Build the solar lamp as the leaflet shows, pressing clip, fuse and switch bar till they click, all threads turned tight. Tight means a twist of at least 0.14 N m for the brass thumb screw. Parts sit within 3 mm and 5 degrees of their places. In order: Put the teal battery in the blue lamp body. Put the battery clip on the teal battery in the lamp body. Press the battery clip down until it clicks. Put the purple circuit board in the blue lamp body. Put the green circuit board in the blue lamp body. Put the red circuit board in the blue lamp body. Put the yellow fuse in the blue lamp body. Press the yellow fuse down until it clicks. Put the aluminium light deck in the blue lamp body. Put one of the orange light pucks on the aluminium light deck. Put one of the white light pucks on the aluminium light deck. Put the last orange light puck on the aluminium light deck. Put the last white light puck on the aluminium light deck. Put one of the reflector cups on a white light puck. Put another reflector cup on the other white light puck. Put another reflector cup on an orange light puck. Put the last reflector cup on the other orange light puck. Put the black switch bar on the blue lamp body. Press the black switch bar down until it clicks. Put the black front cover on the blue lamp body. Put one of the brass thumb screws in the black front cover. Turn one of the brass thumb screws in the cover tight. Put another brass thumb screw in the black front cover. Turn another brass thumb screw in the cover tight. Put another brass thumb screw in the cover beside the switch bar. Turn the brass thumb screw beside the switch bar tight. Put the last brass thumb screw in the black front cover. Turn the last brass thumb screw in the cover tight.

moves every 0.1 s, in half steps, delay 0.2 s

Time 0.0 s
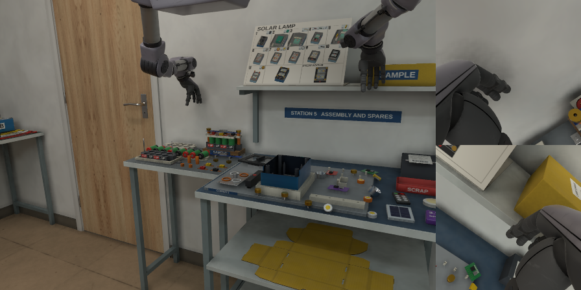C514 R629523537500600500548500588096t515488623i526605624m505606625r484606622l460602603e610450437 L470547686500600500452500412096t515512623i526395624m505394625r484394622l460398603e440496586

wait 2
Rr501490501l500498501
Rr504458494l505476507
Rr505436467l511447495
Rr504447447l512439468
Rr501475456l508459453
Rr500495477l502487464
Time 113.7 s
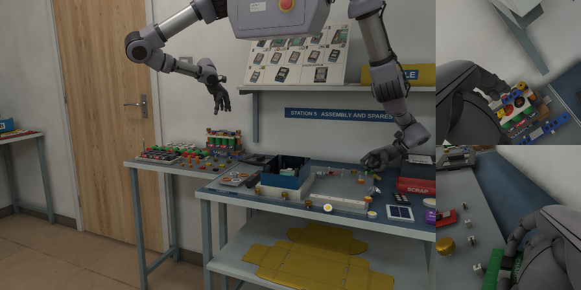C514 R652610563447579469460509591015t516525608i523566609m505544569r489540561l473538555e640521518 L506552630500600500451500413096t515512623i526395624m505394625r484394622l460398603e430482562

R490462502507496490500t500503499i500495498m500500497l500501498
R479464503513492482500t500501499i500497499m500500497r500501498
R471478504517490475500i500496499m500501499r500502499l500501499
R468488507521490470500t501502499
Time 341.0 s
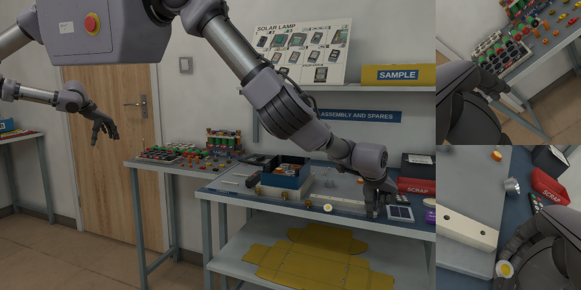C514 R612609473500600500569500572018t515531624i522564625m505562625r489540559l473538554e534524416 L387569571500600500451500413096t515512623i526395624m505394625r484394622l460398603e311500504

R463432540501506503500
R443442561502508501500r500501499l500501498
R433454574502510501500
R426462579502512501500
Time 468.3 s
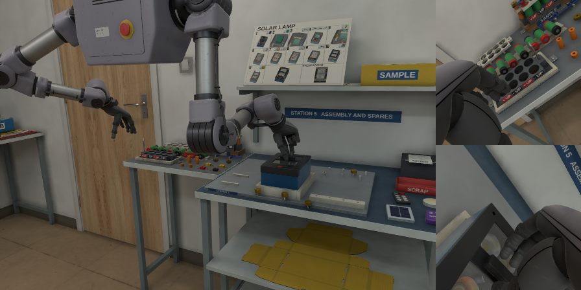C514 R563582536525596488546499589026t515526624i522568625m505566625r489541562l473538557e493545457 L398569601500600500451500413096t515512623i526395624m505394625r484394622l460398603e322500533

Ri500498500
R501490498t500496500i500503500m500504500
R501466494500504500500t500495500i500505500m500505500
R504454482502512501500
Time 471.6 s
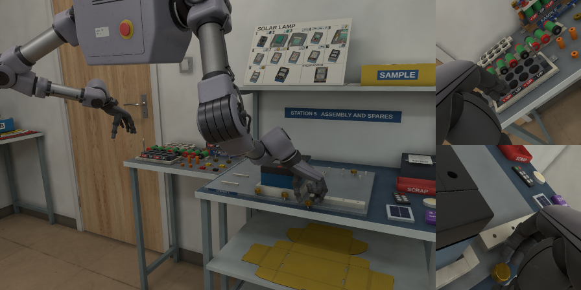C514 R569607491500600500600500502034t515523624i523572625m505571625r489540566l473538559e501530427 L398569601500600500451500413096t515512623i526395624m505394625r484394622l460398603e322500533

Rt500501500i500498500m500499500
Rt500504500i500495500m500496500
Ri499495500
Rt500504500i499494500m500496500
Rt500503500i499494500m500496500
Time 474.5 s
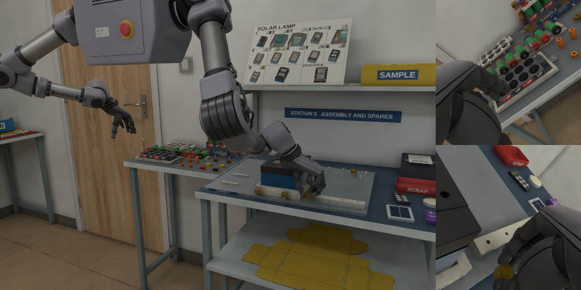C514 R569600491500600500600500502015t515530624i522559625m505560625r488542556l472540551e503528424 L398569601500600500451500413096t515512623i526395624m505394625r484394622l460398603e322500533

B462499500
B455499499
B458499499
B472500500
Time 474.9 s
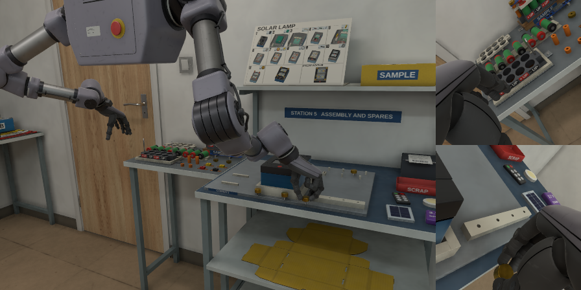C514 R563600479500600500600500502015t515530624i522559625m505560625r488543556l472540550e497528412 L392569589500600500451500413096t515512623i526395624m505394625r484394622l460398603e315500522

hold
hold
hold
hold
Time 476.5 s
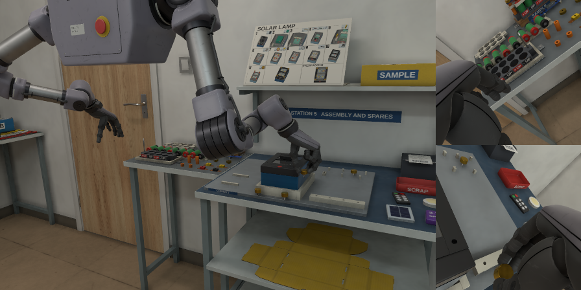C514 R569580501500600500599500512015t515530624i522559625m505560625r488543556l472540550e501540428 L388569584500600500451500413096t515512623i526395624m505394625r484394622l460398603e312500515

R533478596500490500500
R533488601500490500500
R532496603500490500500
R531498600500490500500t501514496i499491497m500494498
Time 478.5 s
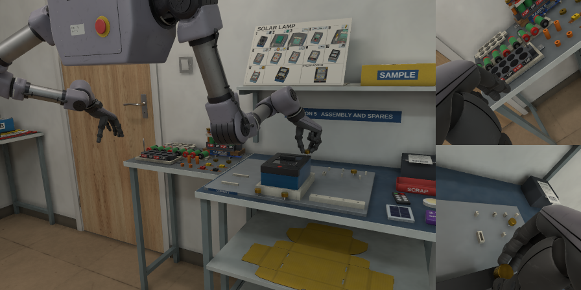C514 R583580545499600500596500528015t515530624i522559625m505560625r488543556l472540550e508543475 L388569583500600500451500413096t515512623i526395624m505394625r484394622l460398603e312500516

R500510500
R500510500
hold
R500500500t502514496i499491497m500495498
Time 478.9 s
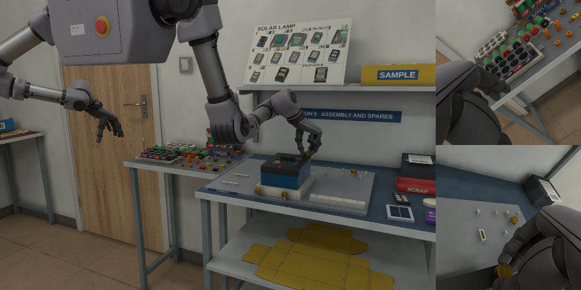C514 R583582545500600500596500528014t515530624i522559625m505560625r488543556l472540550e508543475 L388569584500600500451500413096t515512623i526395624m505394625r484394622l460398603e312500516

Rt502515496m500494498
hold
hold
hold
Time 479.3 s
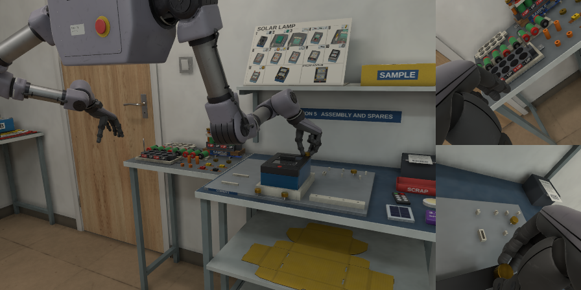C514 R583581545499600500596501528014t515530624i522559625m505560625r488543556l472540550e508543475 L388569583500600500451500413096t515512623i526395624m505394625r484394622l460398603e312500516

hold
Rt502512497m500495498
Ri499492497m500496498
hold
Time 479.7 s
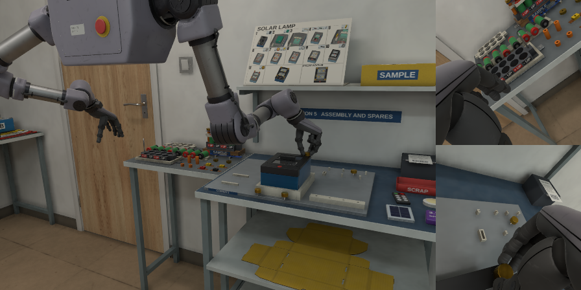C514 R583581545499600500596501528014t515530624i522559625m505560625r488543556l472540550e508543475 L388569583500600500451500413096t515512623i526395624m505394625r484394622l460398603e312500516

hold
hold
R500500500500508500500
R501500498500540500500t502511497
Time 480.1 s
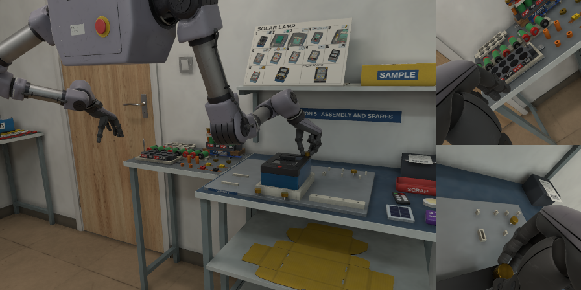C514 R583581545499600500596501528014t515530624i522559625m505560625r488543556l472540550e508543475 L388569583500600500451500413096t515512623i526395624m505394625r484394622l460398603e312500516

R500500500500570500500
R500500500500558500500t501510497
R500500500500532500500t501511497
R501502498500544500500t502512497i499491497m500495498
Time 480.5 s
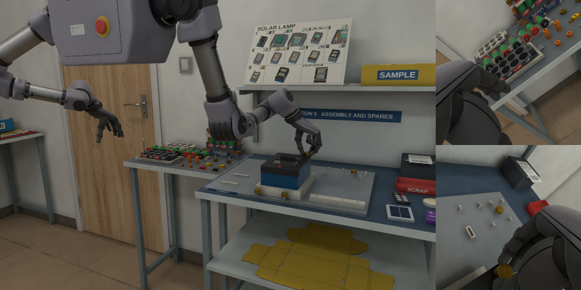C514 R583581545499600501600501494015t514530624i522559625m505560625r488543556l472540550e507542483 L388569584500600500451500413096t515512623i526395624m505394625r484394622l460398603e312500515

R500502500498570499500t502510498i499493498m500496499
R500500500498556499500m500497499
R500500500500530500500t502511497i499492497m500496498
R501502498500542500500t503513497m500495498
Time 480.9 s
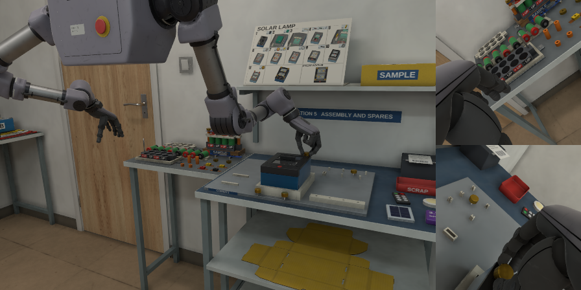C514 R583581545500600501591500459015t514530624i522559625m505560625r488543556l472540550e508539492 L388569584500600500451500413096t515512623i526395624m505394625r484394622l460398603e312500515

R500502500500570500500t503510497i499493497m500496498
R500500500500556500500t502511497
R498500499500532500500t503513496i499492497m500495498
R498502499500544500500t503514496i499491497m500494498
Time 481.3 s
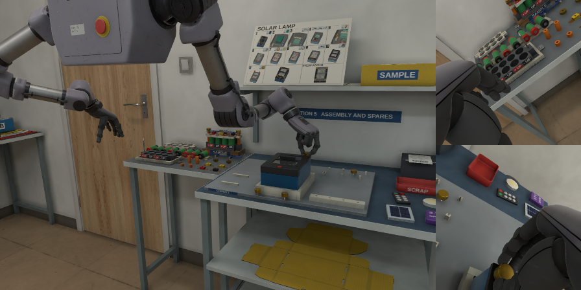C514 R583581545500600501571501430015t514530624i522559625m505560625r488543556l472540550e512534500 L388569584500600500451500413096t515512623i526395624m505394625r484394622l460398603e312500515

R500500500499570502500t502510498i499493498m500497499
R500500500499556502500
R501500498500530500500i499492497m500496498
R499502497500544500500t503512497i499491497m500494498
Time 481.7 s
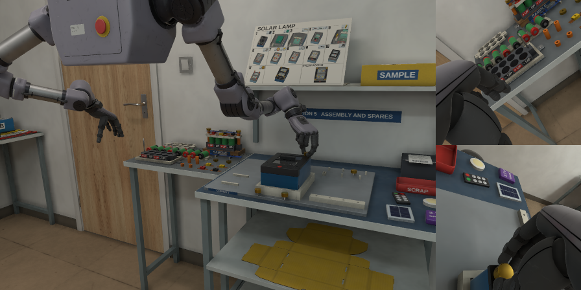C514 R583581545500600501542501409015t514530624i522560625m505560625r488543556l472540550e517527507 L389569584500600500451500413096t515512623i526395624m505394625r484394622l460398603e312500515

R500502500500570500500t502507498i500494498m500497499
R499498502499556502500t500503499i500498499m500499500
R498498504499516502500t499500500i500501500m500501500
R498498504499458502500t500499500i500501500m500501500
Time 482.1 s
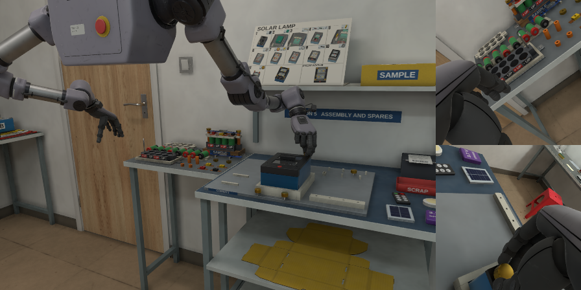C514 R583581544501600500507500400015t514530624i522560625m505561625r488543556l472540550e524518514 L389569584500600500451500413096t515512623i526395624m505394625r484394622l460398603e312500515

R498500504500414500500t500499500i500501500m500501500
R495502502500390500500m500500499
R497502501501384498500t500497500i500502500m500503500
R497500501501384498500t500496500i501505500m500506500r500499503l500499503
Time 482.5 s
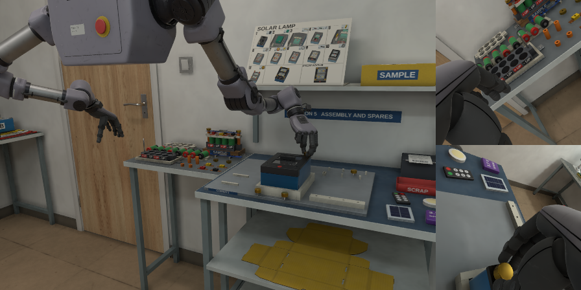C514 R583581545499600500552500415019t514529624i522563625m505562625r488543556l472540550e515529506 L388569583500600500451500413096t515512623i526395624m505394625r484394622l460398603e312500516

R498500499501384498500t501497500i501506500m500507500r500499505l501498505
R499500497501384498500t501499500i500504500m500503500r500499506l501497506
R502500496501384498500i500501500r500499506l500498505
R501498498501384498500r500499505l500499504
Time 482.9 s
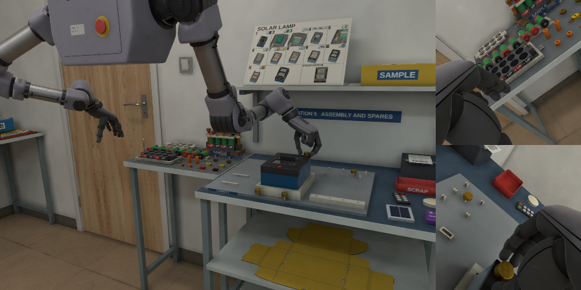C514 R582582545499600500598501479028t515525624i522569625m505569625r488542560l473538555e506541487 L388569583500600500451500413096t515512623i526395624m505394625r484394622l460398603e312499516

R501498498503384499500r500499504
R501498498502382501500
R501498498502384501500l500500501
R500498500502384501500
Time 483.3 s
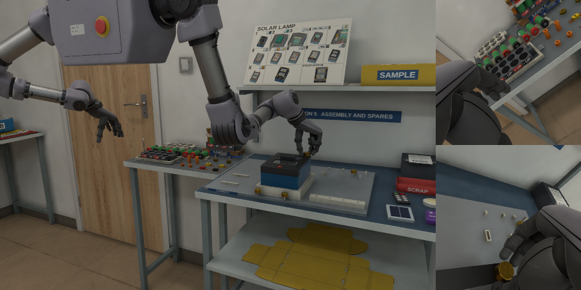C514 R582582544499600499582501557027t515526624i522568625m505568625r489540565l473537559e512543468 L388569583500600500451500413096t515512623i526395624m505394625r484394622l460398603e312499516

R501498498502384501500
R503496499502384501500
R503496499502382501500
R502498501504384502500
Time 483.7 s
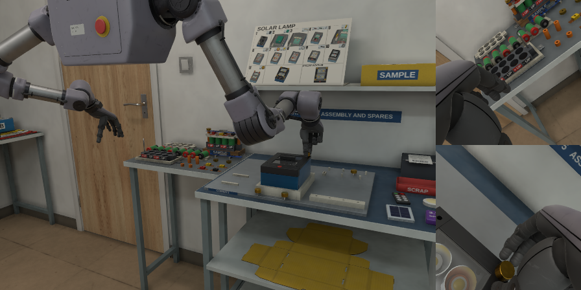C514 R582582544500600498515502599027t515526624i522568625m505568625r489540566l473537559e528536459 L388569583500600500451500413096t515512623i526395624m505394625r484394622l460398603e312499516

R502498501503384504500
R504496502501386503500
R503496504499384502500t500501500i500498500m500498500
R501498503499398502500t500505500i500495500m500495500
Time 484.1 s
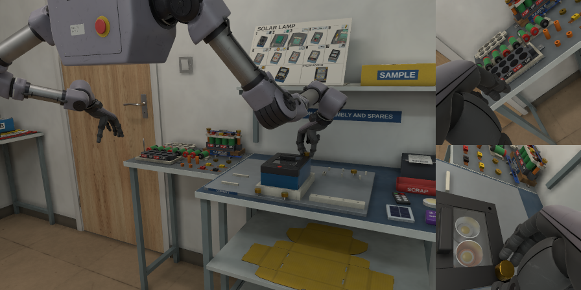C514 R583582544501600500439501579027t515526624i522568625m505568625r489540566l473537559e540527474 L388569583500600500451500413096t515512623i526395624m505394625r484394622l460398603e312500515

R499498502499410502500m500495500
R498498499499426502500t500504500i500495500m500495500
R497496501499454502500t500504500i500499500
R500496500498492499500m500500499
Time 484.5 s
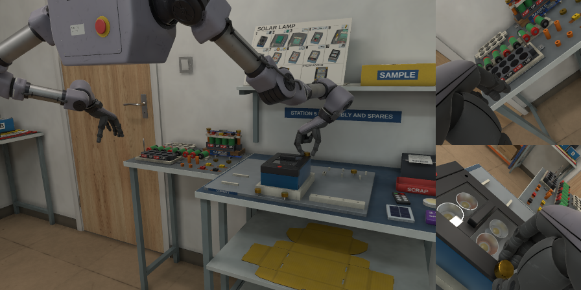C514 R583582544500600501404500526019t515530624i522564626m505563626r489540566l473537559e544513499 L388569583500600500451500413096t515512623i526395624m505394625r484394622l460398603e312500515

R502500496498536499500t500501499i500497499m500499499
R500502496498566499500t501507498i499493498m500496498r500500499l500501499
R499502497500586500500t502513496i499489497m500492497r500500497l500500497
R498500499500602500500t502515495m500491497
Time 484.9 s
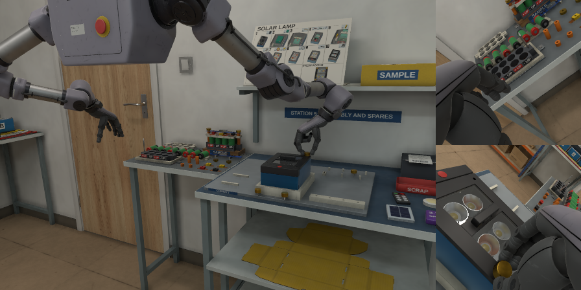C514 R583581544500600499409501541016t515532624i522564626m505563625r489540566l473537559e543518492 L388569584500600500451500413096t515512623i526395624m505394625r484394622l460398603e312500516

R498498499502610501500i499490497r500500497l500500498
R498500499502614501500r500500497l500500498
R498500499503616499500l500500498
R498500499503618499500r500500497l500500498
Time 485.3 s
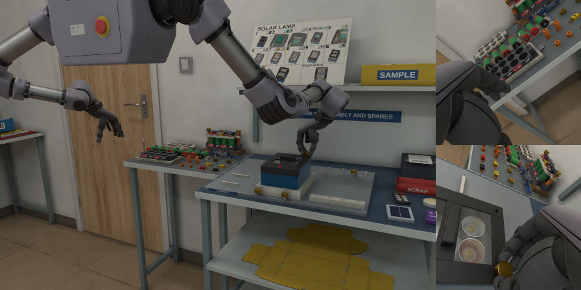C514 R583581544500600498461502592014t515533624i522562625m505561625r489540562l473538556e538530468 L388569583500600500451500413096t515512623i526395624m505394625r484394622l460398603e312499516

R497498501503616499500
R497498501503616499500r500501497l500501498
R499498502503618499500
R499498502501618498500
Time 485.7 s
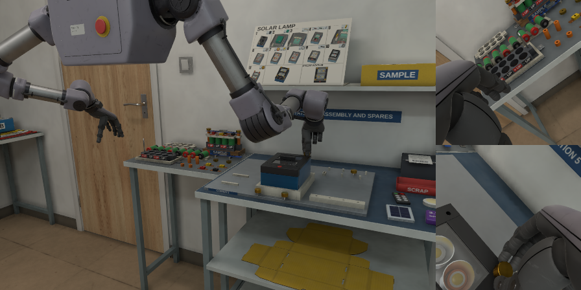C514 R582581544499600499539501592014t515533624i522562625m505561625r488541559l473538554e523539459 L388569583500600500451500413096t515512623i526395624m505394625r484394622l460398603e312500516

R499500502498618499500r500501498l500501498
R499498502498616499500
R499498502499594497500
R499498502499552497500
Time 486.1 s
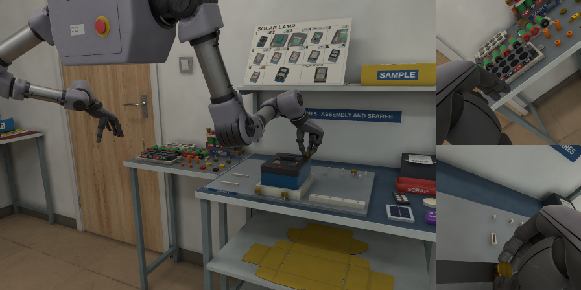C514 R582581544499600500594501533014t515533624i522562625m505561625r488542556l473539552e508544473 L388569584500600500451500413096t515512623i526395624m505394625r484394622l460398603e312500515

Rr500501500l500501499
hold
Rt502509498i499493498m500495498
hold
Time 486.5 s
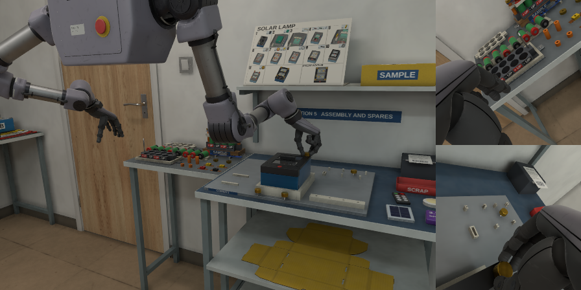C514 R582581544500600500599500511015t515532624i522562625m505561625r488543556l472540550e506543479 L388569583500600500451500413096t515512623i526395624m505394625r484394622l460398603e312500516

hold
R499498502
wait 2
R501498503500546500500
R501498503500590500500
R500498504500614500500
R501498503500614500500t502512496m500494497
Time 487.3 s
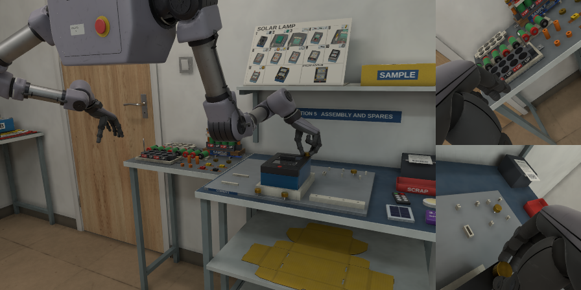C514 R582581545500600500598500481015t515532624i522562625m505561625r488543556l472540550e506541486 L388569583500600500451500413096t515512623i526395624m505394625r484394622l460398603e312500515

R501498503500614500500t502513496i499492498m500493497
R501498503498616499500t502511497i499494498m500494498
R504498502498616499500t501503499i500498499m500498499
R502496501499608502500t500499500i500501500m500501500
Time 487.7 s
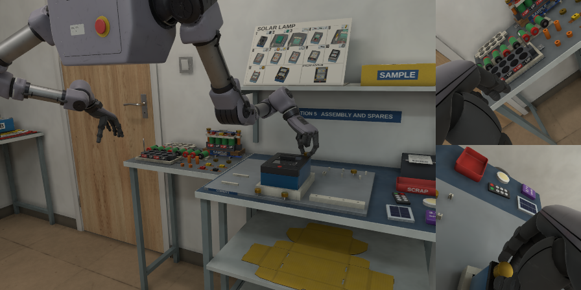C514 R583581545500600501554501416014t514532624i522562626m505561625r488543556l472540550e515530505 L388569583500600500451500413096t515512623i526395624m505394625r484394622l460398603e312500515

R502496501499572502500
R500498500499520502500t500498500
R498502499499460502500i500501500m500499499
R498504499500414500500t500496500i500503499m500501499
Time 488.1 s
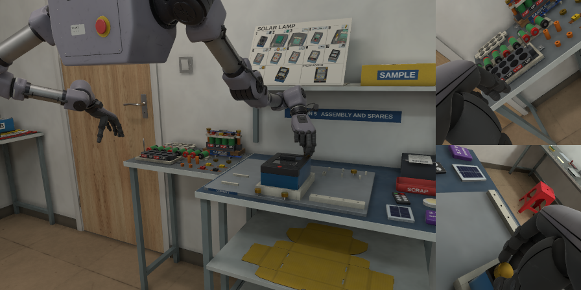C514 R583581545500600500507500400018t514531624i522564626m505564626r488543556l472540550e524517515 L389569584500600500451500413096t515512623i526395624m505394625r484394622l460398603e312500515

R496502498500390500500t500496500i500504499m500503499
R496502498500386500500i500503500m500503500
R498500499500384500500r500499501l500500501
R499500497501386498500r500498505l500499504
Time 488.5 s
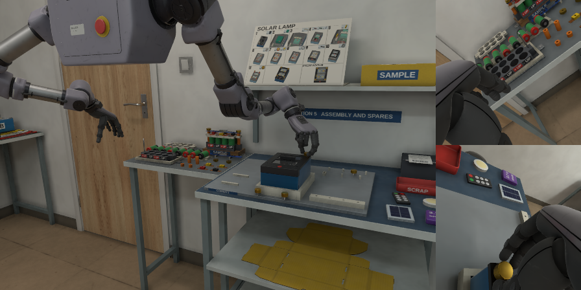C514 R583581545499600500569501428025t514527624i522567625m505566625r488543556l472540550e512533501 L388569584500600500451500413096t515512623i526395624m505394625r484394622l460398603e312500516

R499500497501386498500r500499505l500499505
R500502496501384498500r500499505
R502500496501386498500r500499505l500499504
R501500498502384501500r500499505l500499504
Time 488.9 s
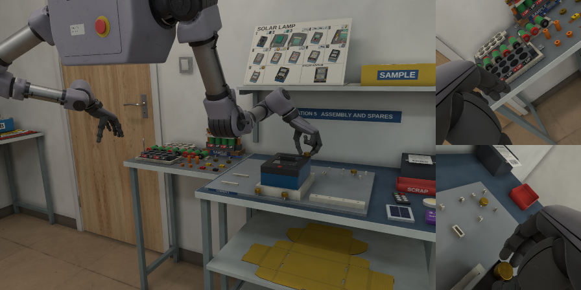C514 R582581545500600499600500500026t514527624i522568625m505567625r488541561l473539555e506542482 L388569583500600500451500413096t515512623i526395624m505394625r484394622l460398603e312499516

R501500498502386501500
R501500498502382501500m500501500l500499502
R503500499502384501500
R503498499502384501500t501499501
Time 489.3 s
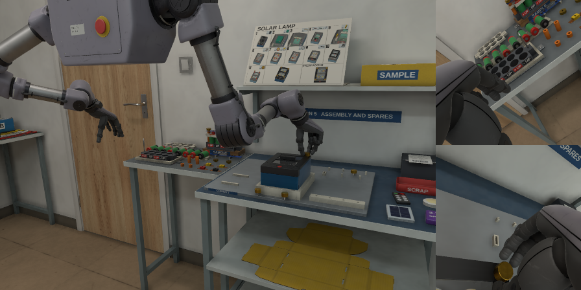C514 R582581544500600499569501572026t514527624i522568625m505567625r489540566l473538559e515542464 L388569583500600500451500413096t515512623i526395624m505394625r484394622l460398603e312499516

R503498499501386503500
R503498499501384503500
R503498499501386503500
R502498501503384504500
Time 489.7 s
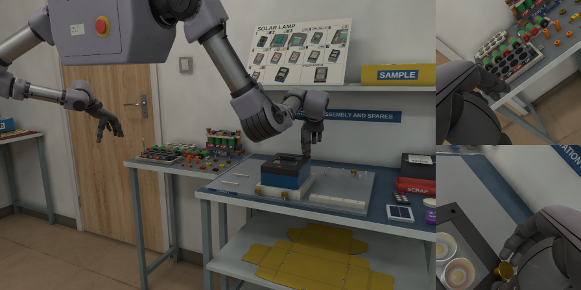C514 R582582544501600498495502600028t515525625i522568625m505568625r489540566l473537559e532534461 L388569583500600500451500413096t515512623i526395624m505394625r484394622l460398603e312500516

R504498502501386503500
R504498502501388503500t500503500i500498500m500499500
R501496503499398502500t500507500i499495500m500495500
R499498502499408502500i499495500
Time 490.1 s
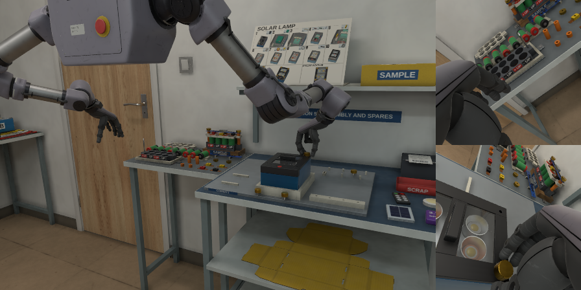C514 R583582544501600500425501566027t515526625i522568625m505568625r489540566l473537559e542524481 L388569583500600500451500413096t515512623i526395624m505394625r484394622l460398603e312500515

R497498501497424501500t500506500i500499500m500495500
R498496499496454503500t500506499m500495500
R498496499497494501500t500501499m500495500
R499500497497538501500m500498500
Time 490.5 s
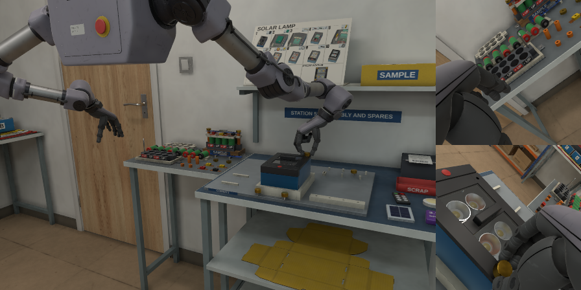C514 R583581545500600501402500520017t515532625i522566626m505562625r489540566l473537559e544510502 L388569584500600500451500413096t515512623i526395624m505394625r484394622l460398603e312500515

R498502495498566499500t500507498i500495499m500499499
R500502496500584500500t501515496i499492498m500496498r500500497l500500498
R497500496502600501500t502520494i499490497m500493496
R496500498502612501500t503518494m500492496r500500497l500500497
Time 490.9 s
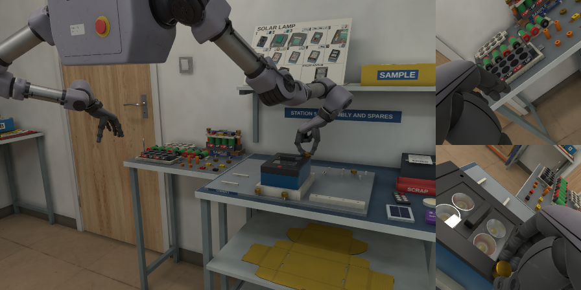C514 R583581544501600499416502555015t514533624i522565625m505562625r489540565l473537559e542521486 L388569584500600500451500413096t515512623i526395624m505394625r484394622l460398603e312500516

R496500500502616501500r500500497
R496500500504616502500t505517495l500500498
R495500502504614502500r500500497l500500498
R496500503502616501500
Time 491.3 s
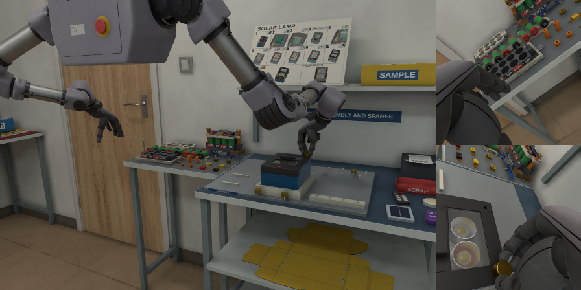C514 R583581544501600498481502598013t513534624i522564625m505561625r489541561l473537556e535532463 L388569583500600500451500413096t515512623i526395624m505394625r484394622l460398603e312499516

R496500505503616499500r500501497l500500498
R496500505503618499500
R497500505503616499500t504517494r500501498l500501498
R499500506500618500500
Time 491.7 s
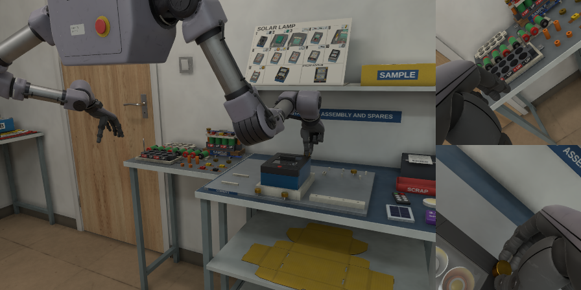C514 R582581544499600500557501582013t514534624i522564625m505561625r488541558l473537554e519541461 L388569583500600500451500413096t515512623i526395624m505394625r484394622l460398603e312500516

R499500506498618499500r500501498l500501498
R502500505499616497500
R502500505499618497500
R502500505499616497500t504518494r500501500l500501499
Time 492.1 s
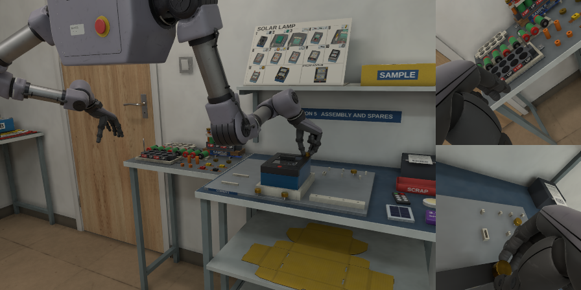C514 R582581544499600500599501514013t514534624i522564625m505560624r488542556l473538552e507543478 L388569583500600500451500413096t515512623i526395624m505394625r484394622l460398603e312500515

R504498506498616499500
R505498504500616500500
R505498503500616500500
R505498503498618499500t503510497i500495499m500496499
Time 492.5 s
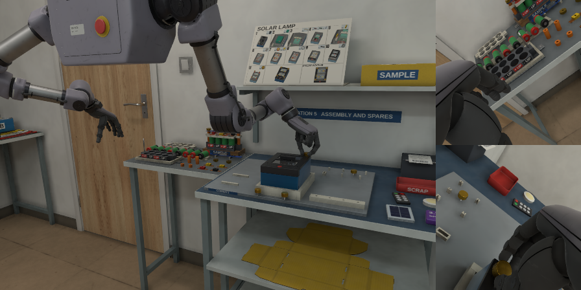C514 R582581545499600501579501438013t514534624i522564625m505560624r488543556l472539551e510536497 L388569583500600500451500413096t515512623i526395624m505394625r484394622l460398603e312500515

R508498502497616501500t500501500i500499500m500499500
R506498501498596499500t500499500i500501500m500501500
R503498499498554499500
R500500500500498500500t501500500i500501500m500500499
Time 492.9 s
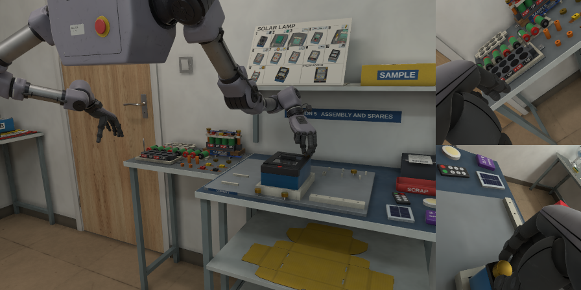C514 R583581545500600501513500401016t513532625i522564625m505562625r488543556l472539551e522519514 L388569584500600500451500413096t515512623i526395624m505394625r484394622l460398603e312500515

R500500500499440502500t501499500i500502500m500500499
R499500497499422502500t501496500i500505500m500504500
R499500497498450499500t501493499m500505500r500498504l500499504
R502500501501484498500t500495499i500502500r500497506l500498506
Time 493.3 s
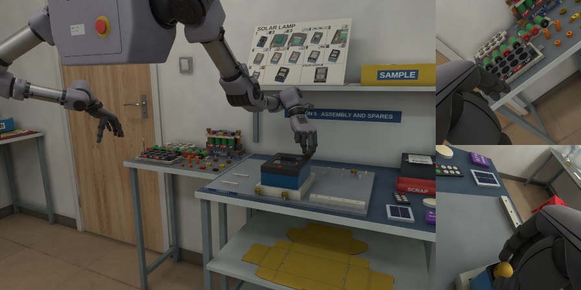C514 R583581545499600500538500408020t514530625i522567625m505564625r488543556l472539551e518525509 L388569583500600500451500413096t515512623i526395624m505394625r484394622l460398603e312500516

Rt500497500m500502500r500497507l500499507
R500500500500500500500i500498500r500499506l500499505
hold
R500500500r500500503
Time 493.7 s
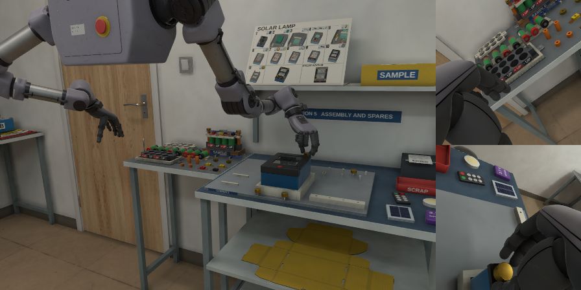C514 R583581545500600500545500410028t515525624i522569625m505568625r489540563l473538558e517527507 L388569583500600500451500413096t515512623i526395624m505394625r484394622l460398603e312500516

Rl500500501
hold
R500500500500480500500
R499500502500438500500
